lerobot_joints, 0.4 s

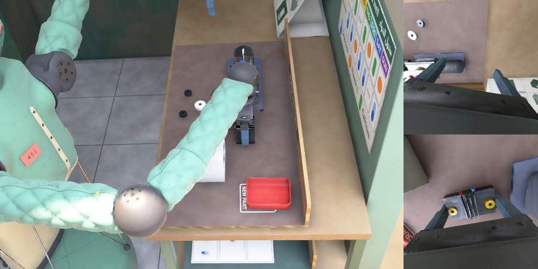R joints 100 2 -93 85 -81 88 -113, 716 268 28, 0 0 -100, -26 96 0, 100. L joints 16 113 -1 111 117 -96 19, 533 619 238, 0 0 -100, 0 100 0, 110. Torso joints 473. Camera 1005 -724 1125, -27 62 -73, 95 31 -9
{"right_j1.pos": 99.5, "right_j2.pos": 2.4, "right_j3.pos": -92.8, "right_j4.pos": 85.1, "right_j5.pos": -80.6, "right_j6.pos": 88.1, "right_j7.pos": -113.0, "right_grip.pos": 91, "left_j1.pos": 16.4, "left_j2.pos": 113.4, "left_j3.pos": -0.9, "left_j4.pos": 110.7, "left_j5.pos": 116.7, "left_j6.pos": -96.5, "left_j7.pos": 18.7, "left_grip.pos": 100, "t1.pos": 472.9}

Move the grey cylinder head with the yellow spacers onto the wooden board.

{"right_j1.pos": 99.5, "right_j2.pos": 2.4, "right_j3.pos": -92.8, "right_j4.pos": 85.1, "right_j5.pos": -80.5, "right_j6.pos": 88.1, "right_j7.pos": -113.1, "right_grip.pos": 100, "left_j1.pos": 16.4, "left_j2.pos": 113.4, "left_j3.pos": -0.9, "left_j4.pos": 110.7, "left_j5.pos": 116.7, "left_j6.pos": -96.4, "left_j7.pos": 18.7, "left_grip.pos": 100, "t1.pos": 472.8}
